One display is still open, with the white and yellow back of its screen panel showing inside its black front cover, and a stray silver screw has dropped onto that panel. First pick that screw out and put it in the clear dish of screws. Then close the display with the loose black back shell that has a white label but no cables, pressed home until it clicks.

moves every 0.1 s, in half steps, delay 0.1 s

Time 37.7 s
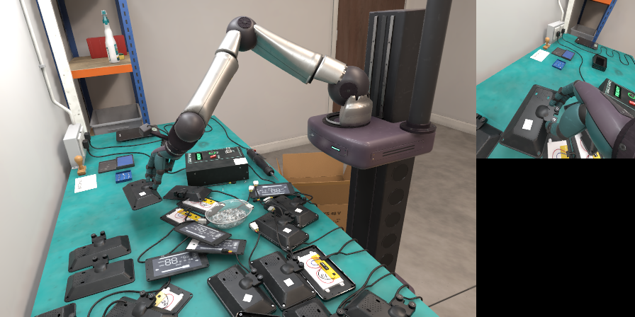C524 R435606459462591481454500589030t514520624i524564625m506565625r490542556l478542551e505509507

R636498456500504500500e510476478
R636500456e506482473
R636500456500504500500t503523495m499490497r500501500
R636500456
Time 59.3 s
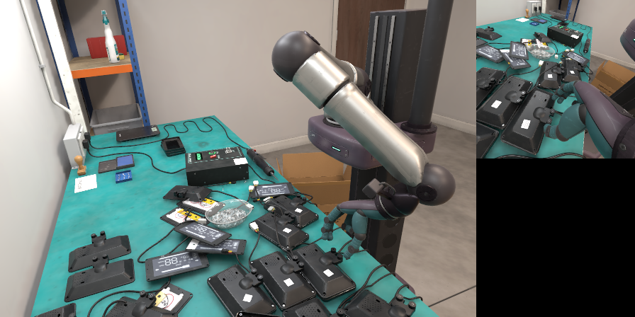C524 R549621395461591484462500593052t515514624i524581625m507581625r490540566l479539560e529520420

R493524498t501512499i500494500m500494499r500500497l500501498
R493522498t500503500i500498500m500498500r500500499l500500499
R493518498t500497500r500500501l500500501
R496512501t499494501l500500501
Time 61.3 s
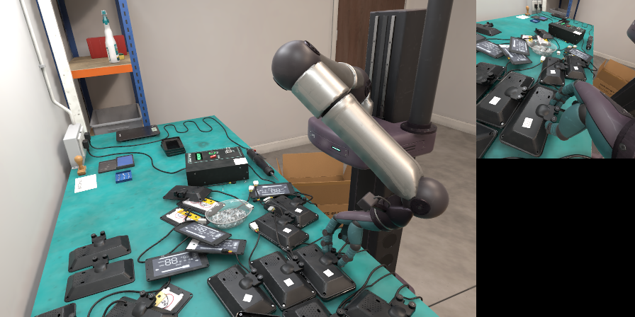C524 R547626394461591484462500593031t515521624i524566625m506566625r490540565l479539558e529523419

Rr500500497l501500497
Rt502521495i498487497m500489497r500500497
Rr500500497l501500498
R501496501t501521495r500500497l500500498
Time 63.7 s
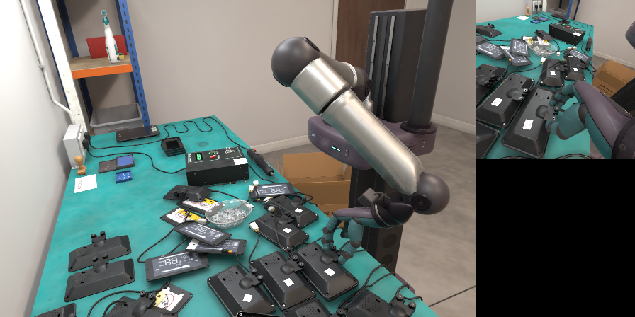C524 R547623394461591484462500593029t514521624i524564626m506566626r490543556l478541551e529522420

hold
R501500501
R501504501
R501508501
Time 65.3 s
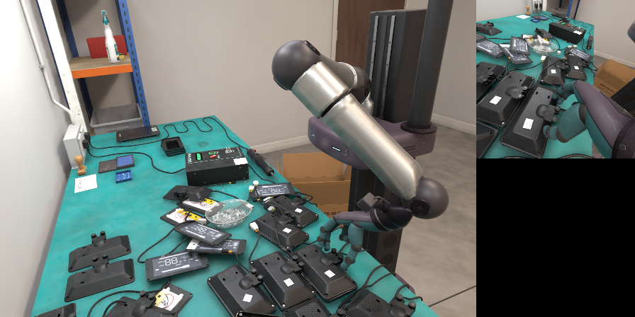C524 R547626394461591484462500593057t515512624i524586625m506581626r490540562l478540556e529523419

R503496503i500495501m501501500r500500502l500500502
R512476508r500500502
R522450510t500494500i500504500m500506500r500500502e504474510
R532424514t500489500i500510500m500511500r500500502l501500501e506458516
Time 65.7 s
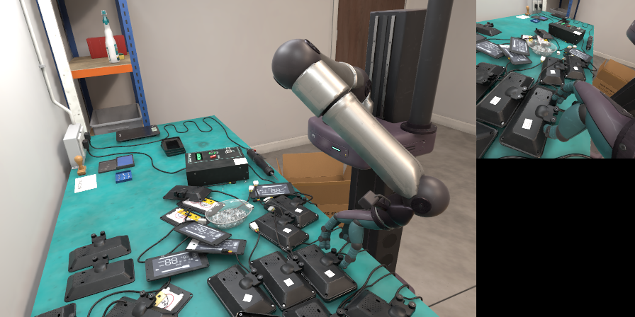C524 R549622395461591484462500593056t515512624i524583625m507583626r490541564l478540558e529521420

R533410516t500495500i500505500m500505500r500500502
R533412516t500487500i500512500m500513500l501500501
R529424514t500488500i500512500m500512500
R519450510
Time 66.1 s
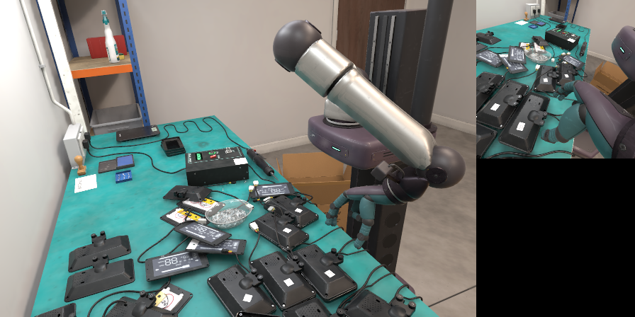C524 R554608397461591483462501593087t515496625i524598626m507598626r490541566l479539559e531512424

Ri500503500
R503490503t500499500
hold
hold
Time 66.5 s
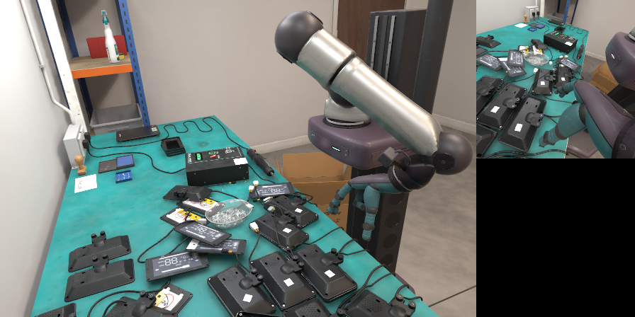C524 R555605397461591484462500593094t515492624i524601626m507601626r490541566l479539559e531510425

hold
hold
hold
hold
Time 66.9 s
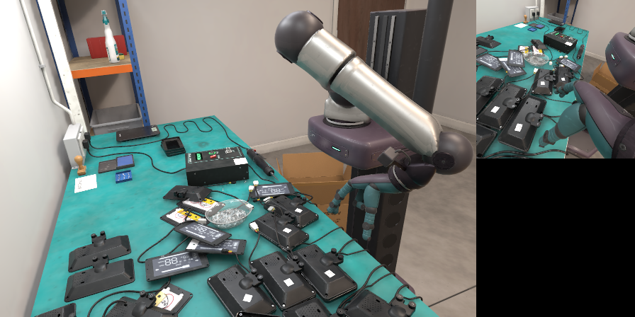C524 R555605397461591484462500593094t515492624i524601626m507601626r490541566l479539559e531510425

hold
hold
hold
hold
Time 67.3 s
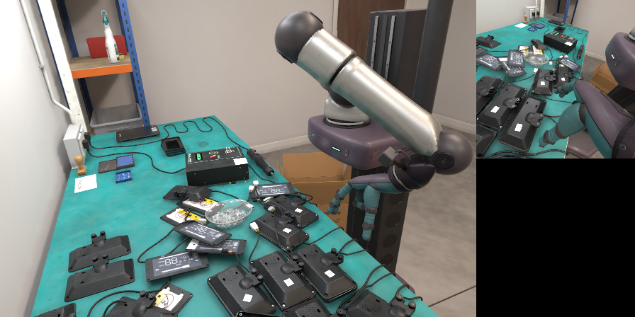C524 R555605397461591484462500593094t515492624i524601626m507601626r490541566l479539559e531510425

hold
hold
hold
hold
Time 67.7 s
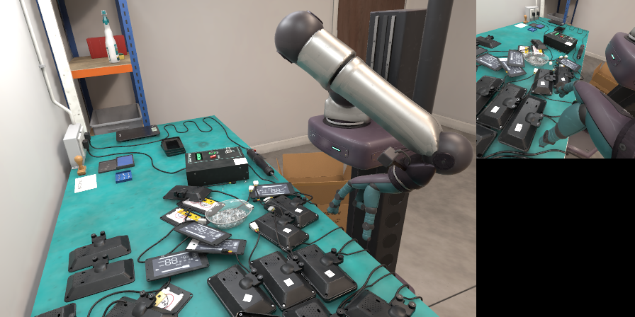C524 R555605397461591484462500593094t515492624i524601626m507601626r490541566l479539559e531510425

hold
hold
hold
hold
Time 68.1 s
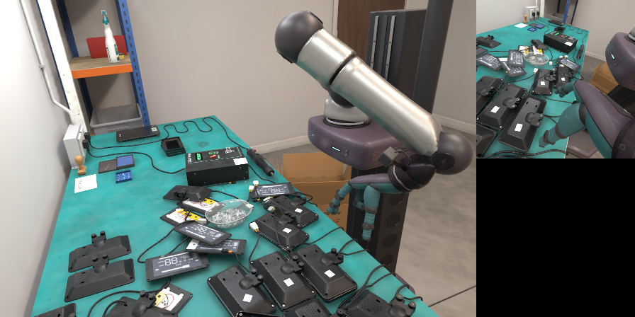C524 R555605397461591484462500593094t515492624i524601626m507601626r490541566l479539559e531510425

hold
hold
hold
hold
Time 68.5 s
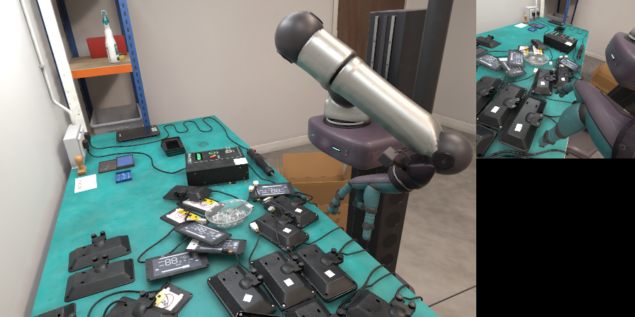C524 R555605397461591484462500593094t515492624i524601626m507601626r490541566l479539559e531510425

hold
hold
hold
hold
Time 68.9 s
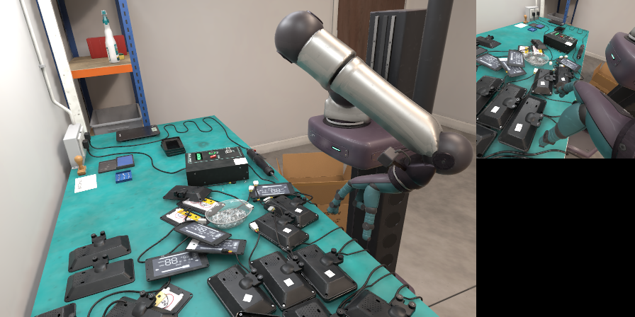C524 R555605397461591484462500593094t515492624i524601626m507601626r490541566l479539559e531510425

hold
hold
hold
hold
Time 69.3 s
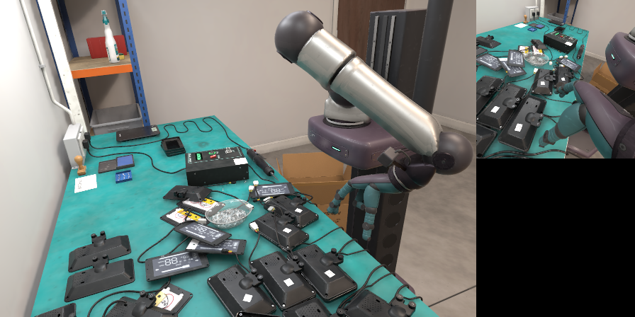C524 R555605397461591484462500593094t515492624i524601626m507601626r490541566l479539559e531510425

hold
hold
hold
hold
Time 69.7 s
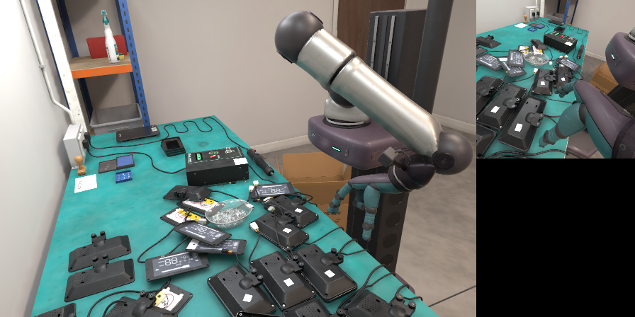C524 R555605397461591484462500593094t515492624i524601626m507601626r490541566l479539559e531510425

hold
hold
hold
hold
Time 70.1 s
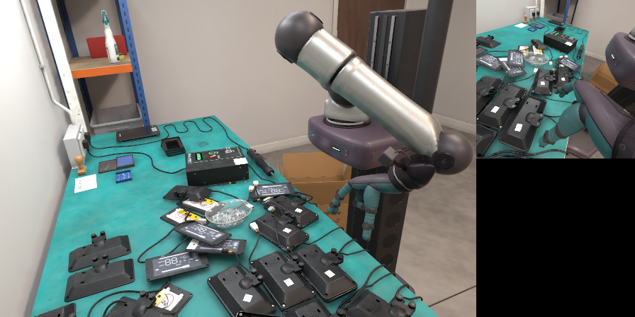C524 R555605397461591484462500593094t515492624i524601626m507601626r490541566l479539559e531510425

hold
hold
hold
hold
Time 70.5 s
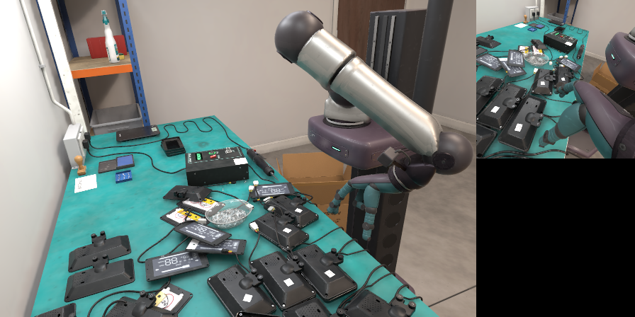C524 R555605397461591484462500593094t515492624i524601626m507601626r490541566l479539559e531510425

hold
hold
hold
hold
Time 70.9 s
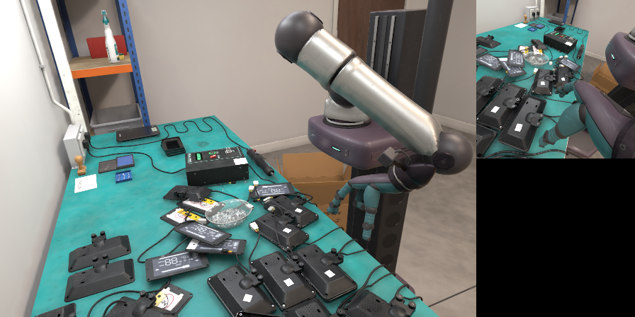C524 R555605397461591484462500593094t515492624i524601626m507601626r490541566l479539559e531510425

hold
hold
hold
hold
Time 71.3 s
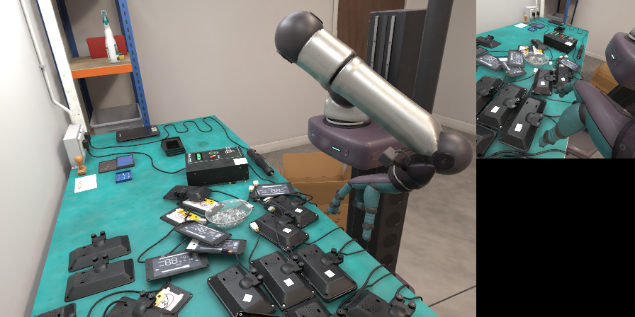C524 R555605397461591484462500593094t515492624i524601626m507601626r490541566l479539559e531510425

hold
hold
hold
hold
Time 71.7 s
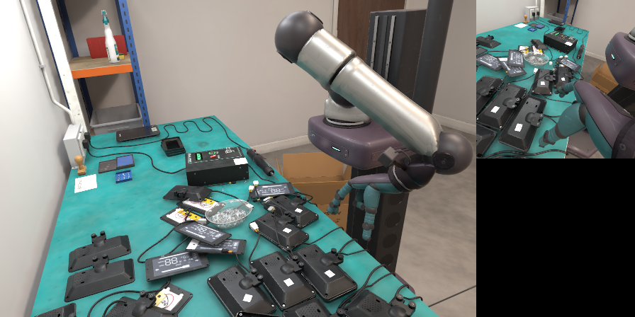C524 R555605397461591484462500593094t515492624i524601626m507601626r490541566l479539559e531510425

hold
hold
hold
hold
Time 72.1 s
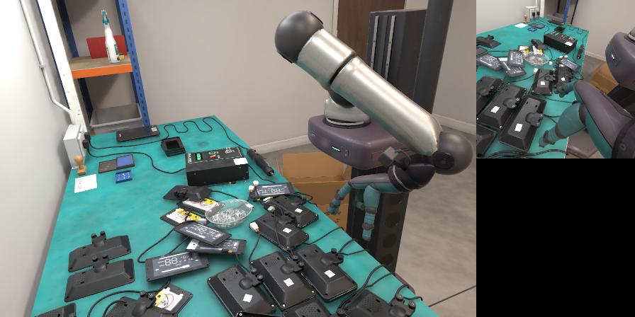C524 R555605397461591484462500593094t515492624i524601626m507601626r490541566l479539559e531510425

hold
hold
hold
hold
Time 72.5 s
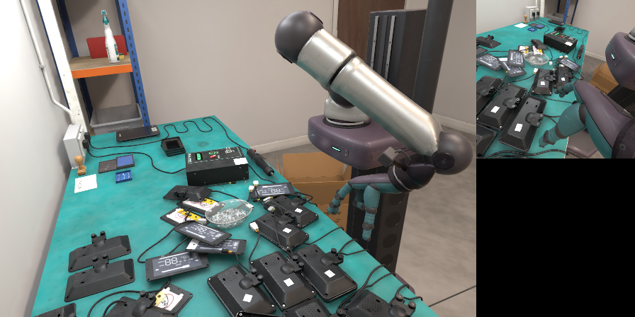C524 R555605397461591484462500593094t515492624i524601626m507601626r490541566l479539559e531510425

hold
hold
hold
hold
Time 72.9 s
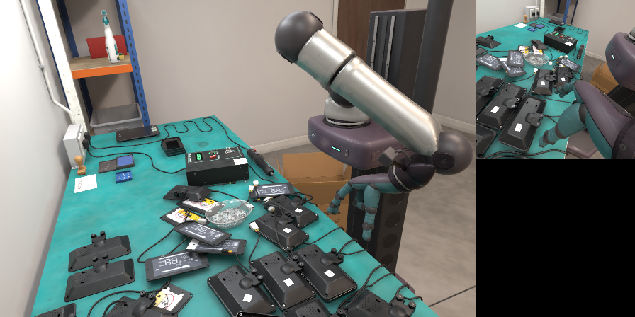C524 R555605397461591484462500593094t515492624i524601626m507601626r490541566l479539559e531510425

hold
hold
hold
hold
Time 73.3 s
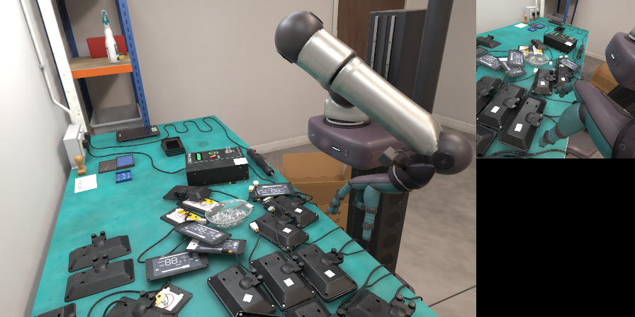C524 R555605397461591484462500593094t515492624i524601626m507601626r490541566l479539559e531510425

hold
hold
hold
hold
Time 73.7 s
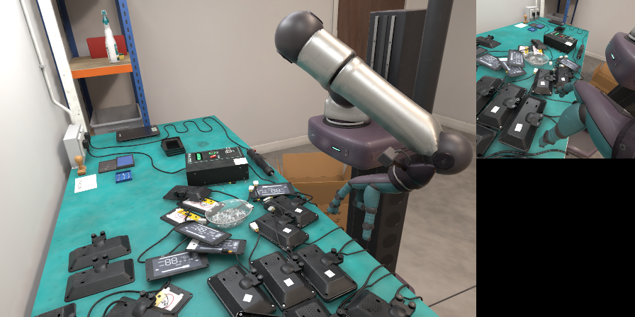C524 R555605397461591484462500593094t515492624i524601626m507601626r490541566l479539559e531510425

hold
hold
hold
hold
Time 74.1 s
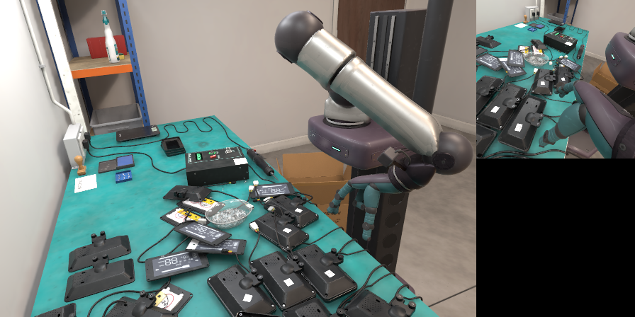C524 R555605397461591484462500593094t515492624i524601626m507601626r490541566l479539559e531510425

hold
hold
hold
hold
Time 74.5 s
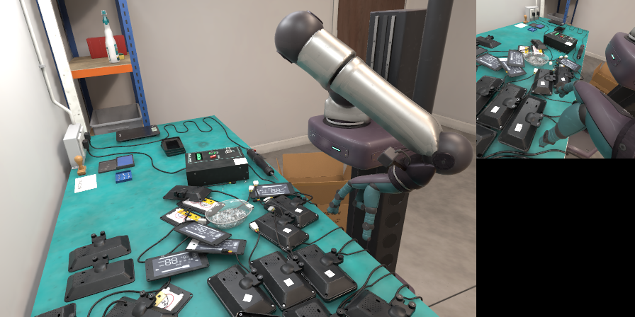C524 R555605397461591484462500593094t515492624i524601626m507601626r490541566l479539559e531510425

hold
hold
hold
hold
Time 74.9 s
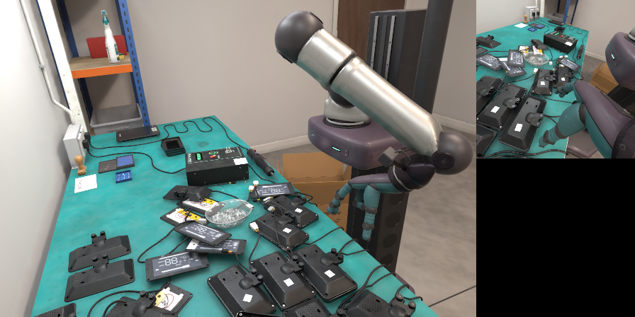C524 R555605397461591484462500593094t515492624i524601626m507601626r490541566l479539559e531510425

hold
hold
hold
hold
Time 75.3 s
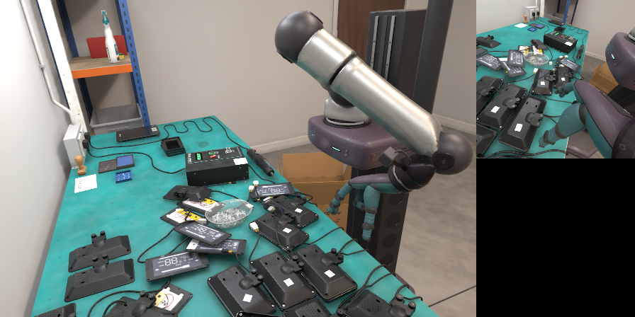C524 R555605397461591484462500593094t515492624i524601626m507601626r490541566l479539559e531510425

hold
hold
hold
R500500506508494500500e513496494
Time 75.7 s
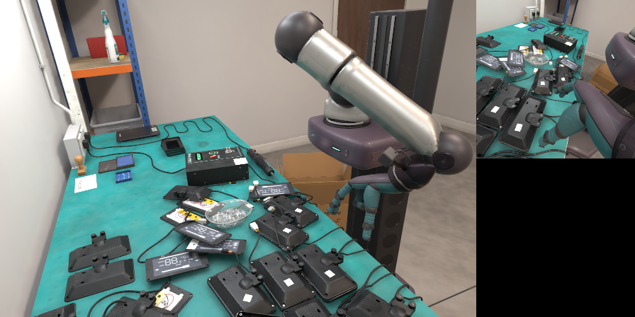C524 R555605397461591484462500593094t515492624i524601626m507601626r490541566l479539559e531510425

R500500508518490500500e526488490
R498498513528484499500e536482486
R496498514534480499500e542482484
R496498517537476499500e551480482
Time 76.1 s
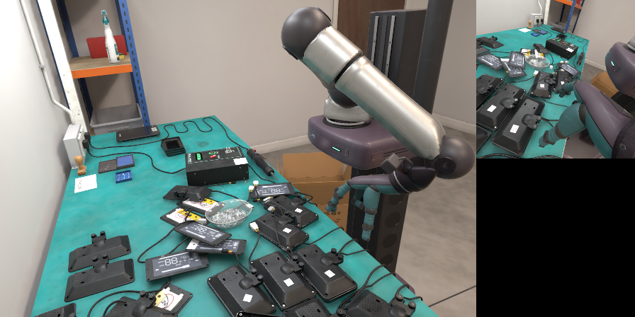C524 R555605399463592493455488589094t515492624i524601626m507601626r490541566l479539559e536508423

R496500517538476498500e549488480
R496500517541476498500e552488480
R496500517541476498500e556488479
R496500517541474498500e565486479
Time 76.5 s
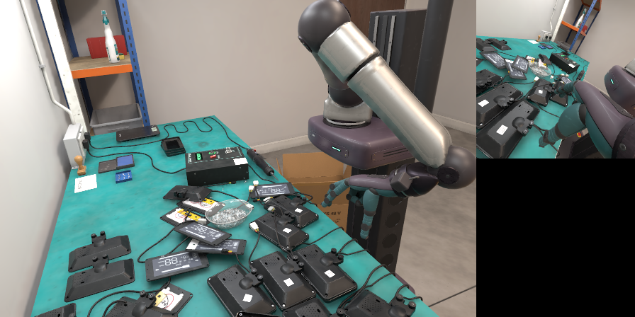C524 R554606402464593510443470576094t515492624i524601626m507601626r490541566l479539559e545505419

R496500517541474498500e565490479
R498502518541476498500e558496480
R498502518541476498500e559500482
R496502517540476499500e565500482
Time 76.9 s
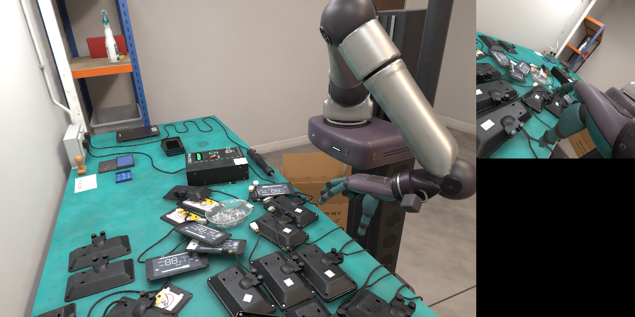C524 R553606405463589526432455558094t515492624i524601626m507601626r490541566l479539559e555504416

R496502517540474499500e560502483
R498502518540474499500e558504483
R498502518541476498500e552508483
R498502518541476498500e556508485
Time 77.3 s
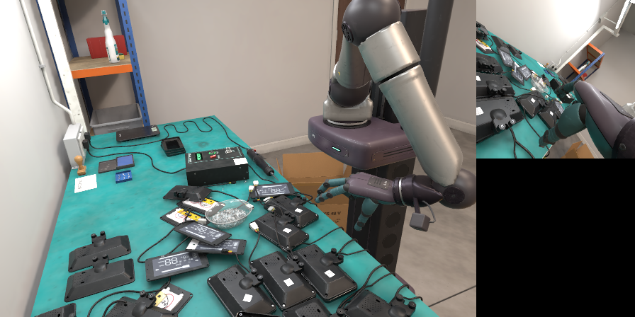C524 R553606409459581541424444535094t515492624i524601626m507601626r490541566l479539559e564504413

R498502518541476498500e553510487
R498504518541474498500e557510489
R498504518541474498500e553512490
R498504518540476499500e553512490
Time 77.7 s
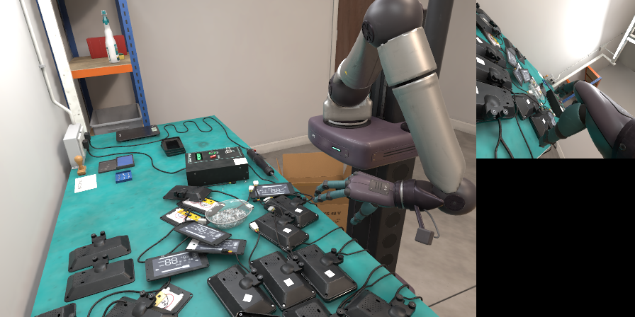C524 R552606412453571553420441509094t515492624i524601626m507601626r490541566l479539559e574506411

R498504518537478499500e550512493
R499502517533480498500e537512494
R499502514526484499500e524510494
R500500508517488498500
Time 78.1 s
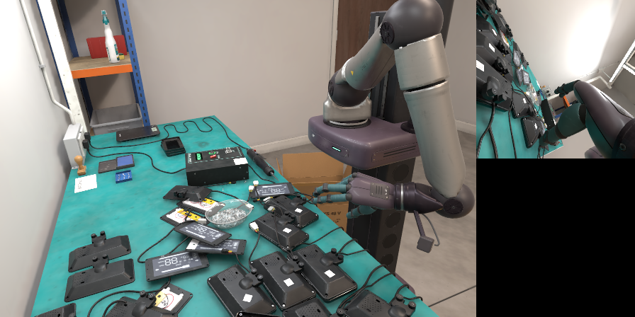C524 R551607415447560560420442488094t515492624i524601626m507601626r490541566l479539559e580507410

R498500504508494500500
R500500503
hold
hold
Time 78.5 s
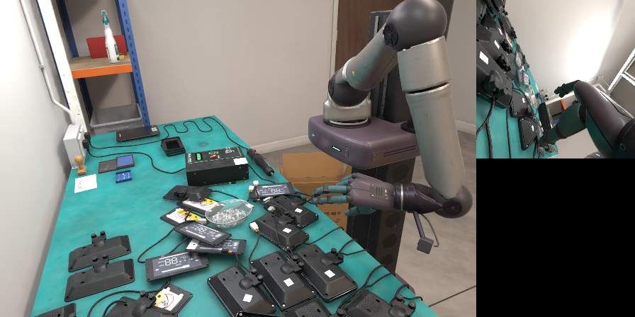C524 R551607415446557561420442483094t515492624i524601626m507601626r490541566l479539559e581508410

hold
hold
hold
hold
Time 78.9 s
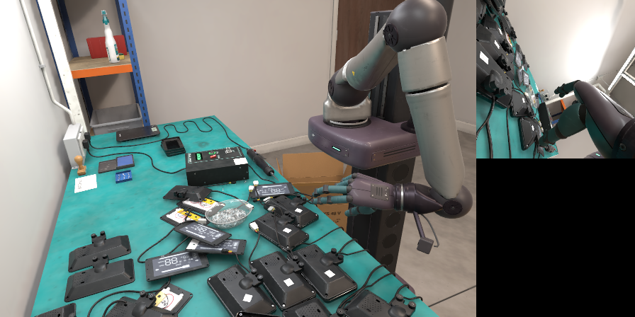C524 R551607415446558561420442483094t515492624i524601626m507601626r490541566l479539559e581508410

hold
hold
hold
hold
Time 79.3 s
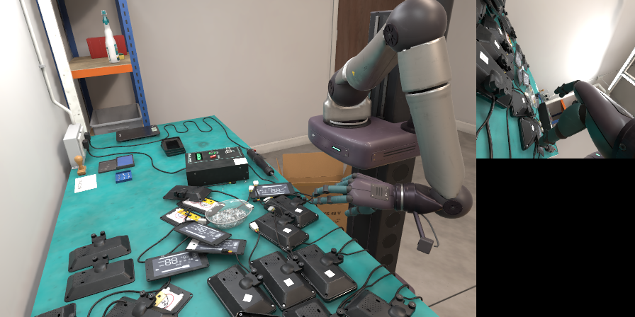C524 R551607415446558561420442483094t515492624i524601626m507601626r490541566l479539559e581508410

hold
hold
hold
hold
